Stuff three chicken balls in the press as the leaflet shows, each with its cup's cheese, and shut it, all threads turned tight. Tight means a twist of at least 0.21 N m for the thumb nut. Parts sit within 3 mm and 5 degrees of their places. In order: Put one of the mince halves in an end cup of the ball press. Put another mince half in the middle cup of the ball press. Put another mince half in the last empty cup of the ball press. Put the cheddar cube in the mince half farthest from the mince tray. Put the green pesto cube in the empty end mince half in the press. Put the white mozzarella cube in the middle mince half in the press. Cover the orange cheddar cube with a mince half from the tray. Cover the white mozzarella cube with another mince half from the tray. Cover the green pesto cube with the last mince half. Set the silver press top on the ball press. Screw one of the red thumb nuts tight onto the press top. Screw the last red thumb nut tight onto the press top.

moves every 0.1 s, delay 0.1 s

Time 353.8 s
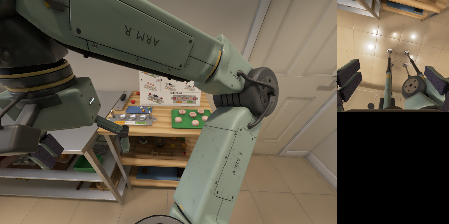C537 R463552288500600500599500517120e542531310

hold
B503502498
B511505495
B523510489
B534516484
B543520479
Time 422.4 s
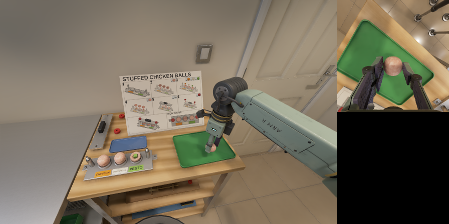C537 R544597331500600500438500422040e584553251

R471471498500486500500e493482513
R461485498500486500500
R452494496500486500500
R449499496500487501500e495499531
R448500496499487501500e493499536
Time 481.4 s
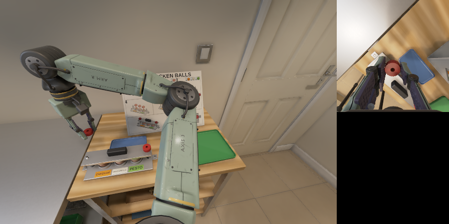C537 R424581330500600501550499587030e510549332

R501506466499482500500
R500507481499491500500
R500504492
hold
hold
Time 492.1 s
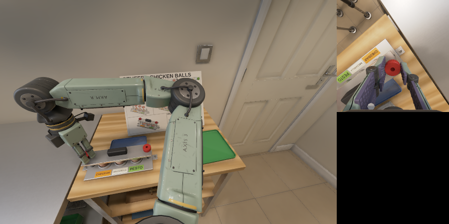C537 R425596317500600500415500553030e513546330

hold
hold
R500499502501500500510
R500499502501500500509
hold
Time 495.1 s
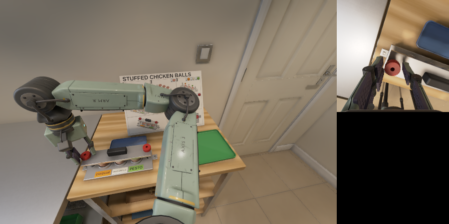C537 R425596317500600500574500567039e511555334

R500500501500454500482e500497499
R500500501500474500500
R500500500500491500500
hold
hold
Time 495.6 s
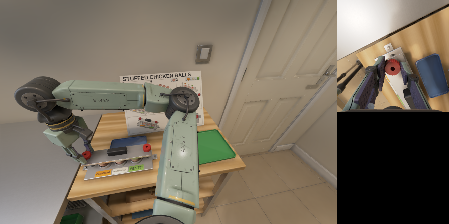C537 R425596317500600500528500596031e511554334

hold
hold
hold
R500500501500504500500
R500500501500521500500
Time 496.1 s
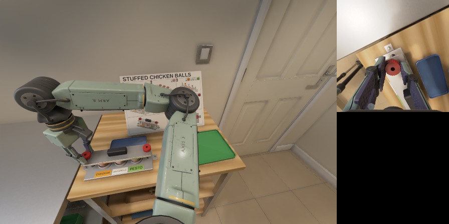C537 R425596317500600500528500596030e511555334

R501500501500539500500
R501500501500552500500
R501500501500559500500
R500500501500559499500e502488495
R500500501500560499500e499502501
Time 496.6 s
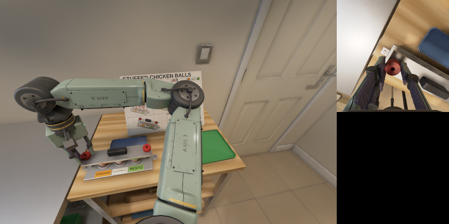C537 R425596317500600500584500554030e514547330

R500500501500561500500e500501500
R500500500500560500500e500500500
R500500500500560500500e500500500
R500500500500559500500e500498499
R500500500500559499500e499501501
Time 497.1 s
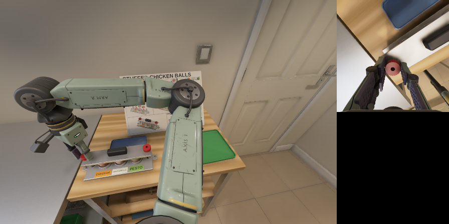C537 R425596317500600500580500439030e514546330

R500500500500560499500e500497499
R500500500500560500500e499500500
R499500501500560500500e499499500
R499500501499561500500e499499500
R499500501500559500500e499500500
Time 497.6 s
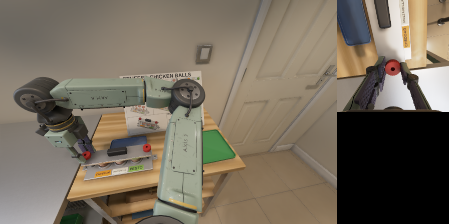C537 R425596317500600500481500402030e514546330

R499500501500560500500e499501500
R499500501500560500500e499504502
R499500501500560500500e500502501
R499500501500559500500e501499500
R499500501500559500500e500501501
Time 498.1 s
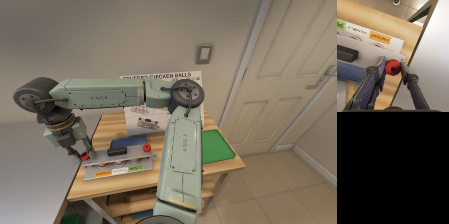C537 R425596317500600500407500464030e513547330

R500500502500557500500e501497499
R500500502500553500500e500501500
R500500502500545500500e500501500
R500500501500528500500
hold
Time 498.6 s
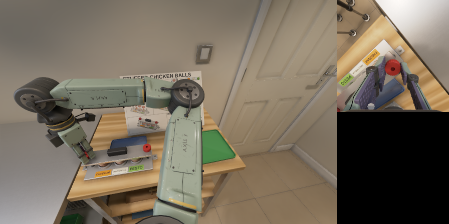C537 R425596317500600500423500563030e513546330

hold
hold
R500500501500500500510
R500500501500500500509
R500500501
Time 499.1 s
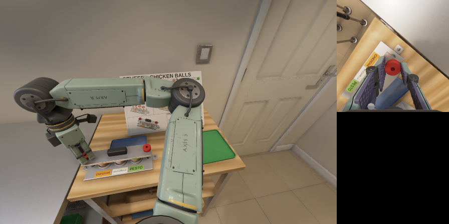C537 R425596317500600500425500567035e514546330

hold
R500500500500489500500
R500500500500470500500
R500500500500454500500e495521509
R500500499500445500500
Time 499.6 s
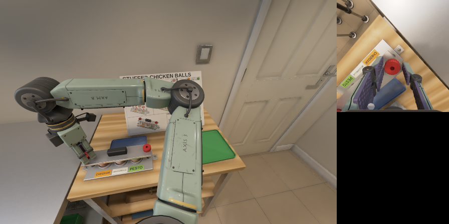C537 R425596318500600500409500542039e512551332

R500500499500442500500e496515506
R500500500500440500500e498508503
R500500500500440500500e501498499
R500500500500440500500e500501500
R500500500500441500500e501499500
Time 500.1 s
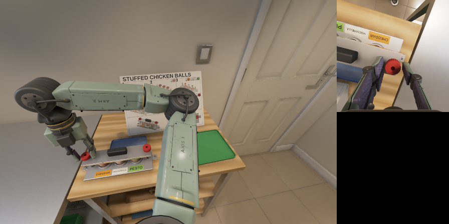C537 R425596317500600500421500438039e511555334

R500500500500441501500e500500500
R500500500500440501500e502498499
R500500500500440500500e499503501
R500500500500441500500e500500500
R500500500500441500500e501499500
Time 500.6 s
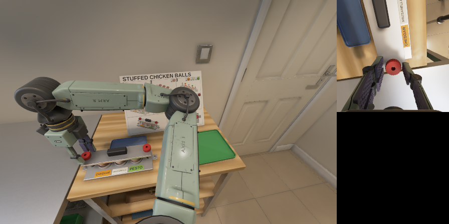C537 R425596317500600500521500402039e511555334

R501500500500441500500e501499500
R500500500500442500500e500500500
R500501500500442500500e500501500
R500500500500440500500e501498499
R500500500500441500500e500502501
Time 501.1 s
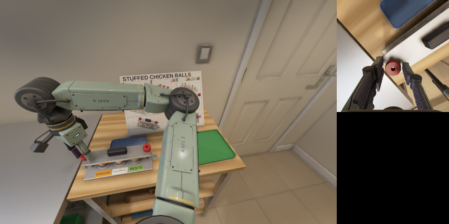C537 R425596317500600500597500475039e511554333

R500500500500441500500e501499500
R500500500500441500500e500502501
R500500500500440500500e502497499
R500500500500443500500
R500500501500449500500e498509503
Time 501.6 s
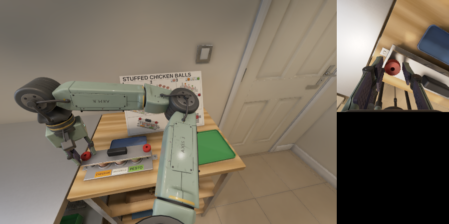C537 R425596317500600500574500568039e511555334

R500500500500464500482
R500500500500483500500
hold
hold
hold
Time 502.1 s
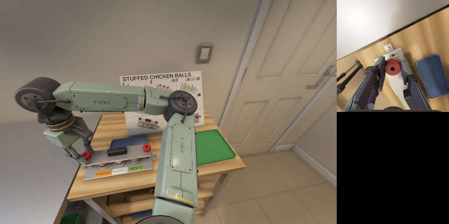C537 R425596317500600500528500596031e510558335

hold
hold
hold
R500500501500511500500
R500500501500530500500
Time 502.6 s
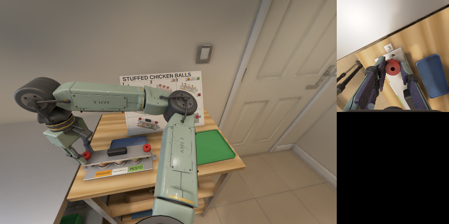C537 R425596317500600500528500596030e510558335

R500500501500546500500
R500500501500555500500
R500500501500559500500
R500500501500561500500e505479491
R500500501500559500500e502489495
